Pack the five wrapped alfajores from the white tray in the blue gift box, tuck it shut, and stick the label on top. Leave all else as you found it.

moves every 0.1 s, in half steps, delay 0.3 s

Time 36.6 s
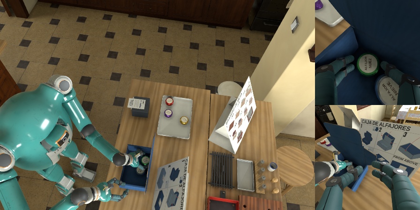C557 R472829338576557532539500408020t500481645i512518646m488518646e367828290 L496886395559576528538504408061t500540645i512461647m488461647e410859429

L464432513499520476500i500496500
L464456522499522471500e461542557
L470476535501522470500
L484494553502524472500
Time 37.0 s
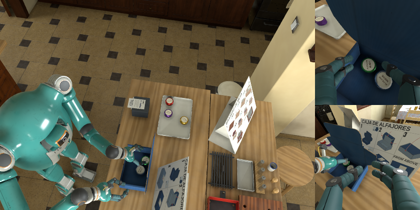C557 R472829338576557532539500408020t500481645i512518646m488518646e367827290 L492869396569570519528500404068t500543646i512458647m488458647e407861432

L497506571503526474500
L514520587504524480500e474526627
L528526593505522487500e486512630
L541526596503520492500e497500620
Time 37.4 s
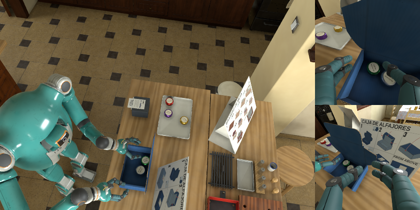C557 R472829338575557532539500408020t500481645i512518646m488518646e367828290 L487863403582556508513496401070t500544645i512457647m488457647e398870447

L548526592503518496500e505490609
L553526590503516501500e515482598
L559522587504512503500e522474590
L562524585503510505500e531468581
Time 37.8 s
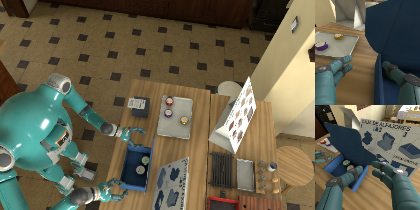C557 R472829338575557532539500408020t500481645i512518646m488518646e367827290 L494869424588546494494498400070t500544645i512457647m488457647e395874474

L567520581504510507500e538462573
L573518575503510510500e546456562
L578512571504508512500e556452550
L584508566504504513500e566448534
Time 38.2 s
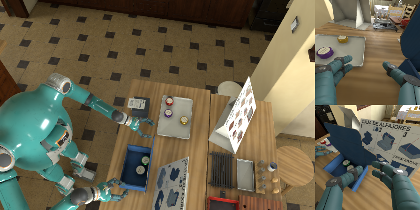C557 R472828338576557532539500408020t500481645i512518646m488518646e367828290 L505873440587548487486500401070t500544645i512457647m488457647e399868493

L587506559505502515500e574446519
L595494551504500518500e584442503
L596494544506498521500e590440484
L600486535508494521500e597436465
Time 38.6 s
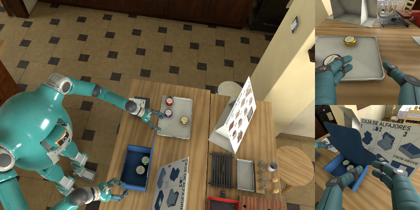C557 R472829338575557532539500408020t500481645i512518646m488518646e367828290 L524876458581556484480501402070t500544645i512457647m488457647e411858504

L602482530508492521500
L594486523508494521500
L583486515507494519500
L560494508505494515500
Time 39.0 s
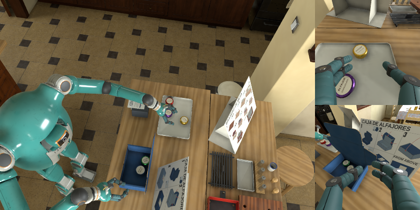C557 R472828338576557532539500408020t500481645i512518646m488518646e367827290 L542875466574567488482502402070t500544645i512457647m488457647e430845501

L537502502504496509500
L518506500
L507502501501500502500
L503502501
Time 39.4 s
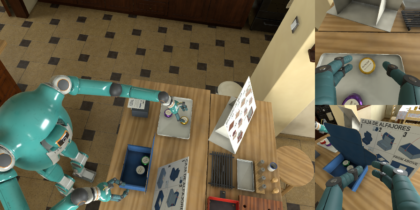C557 R472829338576557532539500408020t500481645i512518646m488518646e367828290 L560872470564577494486504401070t500544645i512457647m488457647e448830486

hold
L500502500
hold
hold
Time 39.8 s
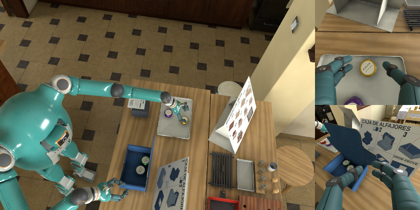C557 R472829338576557532539500408020t500481645i512518646m488518646e367828290 L562872470563578495486505401070t500544645i512457647m488457647e451826482

hold
L496522502
L494544501
L494556501
L497552499
L500546500
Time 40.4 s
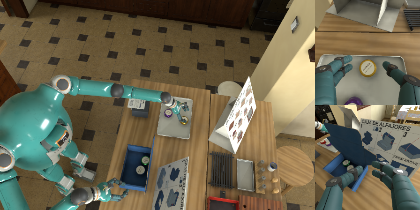C557 R472828338576557532539500408020t500481645i512518646m488518646e367828290 L562874470563578495486505401070t500544645i512457647m488457647e451826482

L500536500
L500518500
L500508500
hold
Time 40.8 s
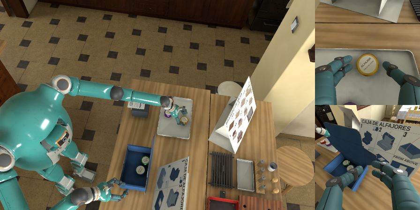C557 R472829338575557532539500408020t500481645i512518646m488518646e367828290 L561885470562578495486505401070t500544645i512457647m488457647e450829479

Lt500496500i500504500m500504500
Lt500495500i500505500m500505500
Lt500495500i500505500
Lt500495500i500505500m500505500
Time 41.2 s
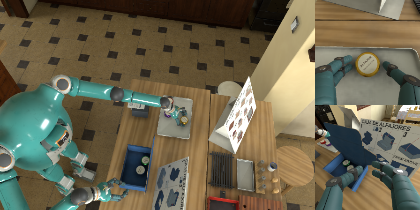C557 R472828338576557532539500408020t500481645i512518646m488518646e367828290 L561888470563578495486505401070t500544645i512457647m488457647e451828477

Lt500495500i500505500m500505500
Lt500495500i500505500m500505500
Lt500495500i500505500m500505500
Lt500499500i500505500m500501500
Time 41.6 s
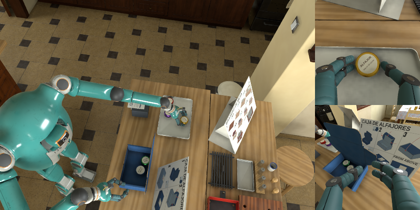C557 R472829338576557532539500408020t500481645i512518646m488518646e367828290 L561888470563578495486505401060t500539646i512462647m488462647e451828477

Li500505500
Lt500497499i500501499m500502499
Lt500493499i500502499m500505499
Lt500491499i500503499m500506499
Li500504500
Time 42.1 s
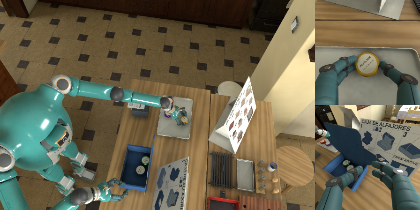C557 R472829338576557532539500408020t500481645i512518646m488518646e367828290 L561888470563578495486505401052t500536646i512468647m488465647e451828477

Li500505500m500506499
hold
Li500505499
hold
L497496499500502500500
L489482492500508500500
L478466486502514499500
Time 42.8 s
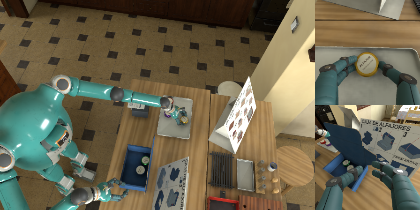C557 R472829338576557532539500408020t500481645i512518646m488518646e367828290 L561888470563578495486505401049t500533646i512468647m488466647e451828477

L458462474502518499500
L441466462502520499500
L428468453502520499500e456534560
L418470447502520499500
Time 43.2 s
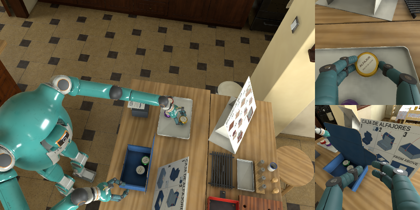C557 R472829338576557532539500408020t500481645i512518646m488518646e367828290 L558883468563578492479506402049t500533646i512469646m488466647e448832482

L410474444503520501500
L408478445503520501500
L408478445502522499500
L407480448500524500500
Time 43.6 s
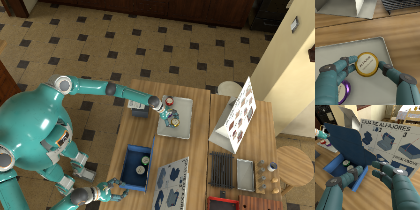C557 R472828338576557532539500408020t500481645i512518646m488518646e367827290 L542877458561577484465508407049t500533646i512469646m488466647e439840495

L406478450499524503500
L405476453499528503500
L408476450496530502500e477500529
L412478443496532502500
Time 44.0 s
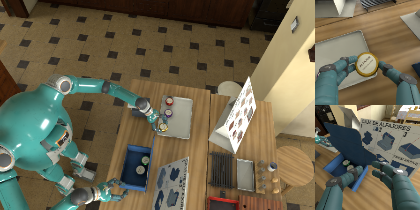C557 R472829338575557532539500408020t500481645i512518646m488518646e367828290 L522872446558577476451510413049t500533646i512469646m488466647e430845503

L423480431497534504500
L438484419497534504500
L454488407496530502500
L466492399496526502500
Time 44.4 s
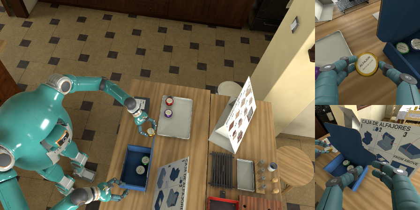C557 R472829338576557532539500408020t500481645i512518646m488518646e367828290 L502867434551578463433508426049t500533646i512469646m488466647e424846508

L473496395498522501500
L479498394498520501500
L485500394498518501500
L488502394500516500500
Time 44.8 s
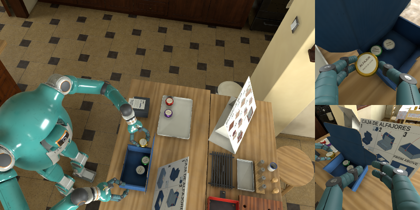C557 R472829338576557532539500408020t500481645i512518646m488518646e367827290 L492865414541577451419506442049t500533646i512469646m488466647e428847501

L490504394500516500500
L491506393500516500500
L492508399500516500500e524488421
L495512409500514500500e519486430
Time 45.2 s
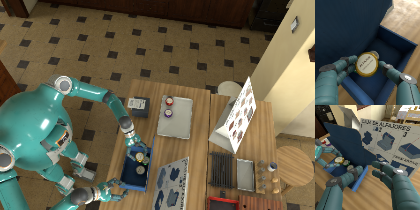C557 R472829338576557532539500408020t500481645i512518646m488518646e367827290 L489865391534578447412506453049t500533646i512469646m488466647e435848485

L497514430500512500500
L497516454500510500500
L499512476500506500500
L499508489
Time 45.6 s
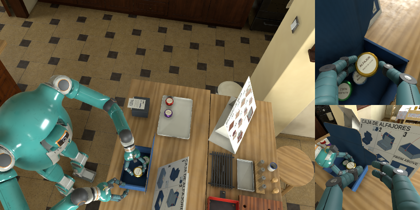C557 R472829338575557532539500408020t500481645i512518646m488518646e367828290 L487867370527578443407505463049t500533646i512469646m488466647e440846468

L500504496500502500500
hold
L500498500
hold
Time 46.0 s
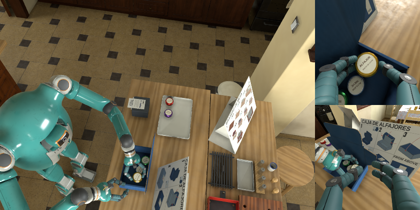C557 R472829338576557532539500408020t500481645i512518646m488518646e367827290 L487870365525578443406506466049t500533646i512469646m488466647e440846463

hold
L505516502
L509534505
L507546505
L504548503
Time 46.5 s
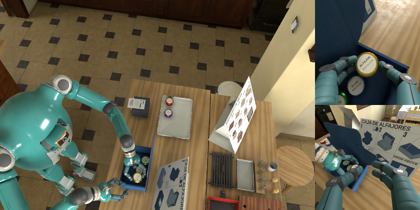C557 R472829338576557532539500408020t500481645i512518646m488518646e367828290 L487870365525578443406506467049t500533646i512469646m488466647e441845463

L503548501
L502544499
L500538500
L500528500t500495499i500503500m500505500
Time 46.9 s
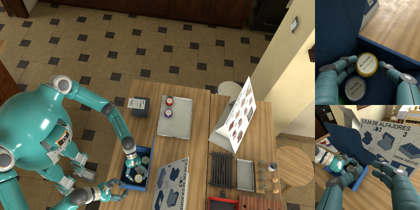C557 R472829338575557532539500408020t500481645i512518646m488518646e367828290 L489880365525578443406506467049t500533646i512469646m488466647e438848463

L500516500t500498500i500501500m500502500
Lt500501500i500499500m500499500
Lt500502500i500498500m500498500
Lt500503500i500497500m500497500
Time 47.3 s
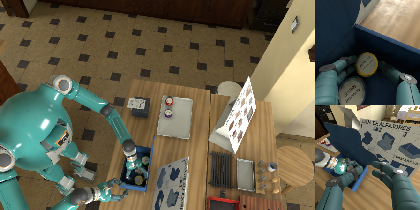C557 R472829338576557532539500408020t500481645i512518646m488518646e367828290 L489887366525578443406506467049t500533646i512468646m488466647e436851463

Lt500504500i500495500m500496500
Lt500504500i500495500
Lm500499500
hold
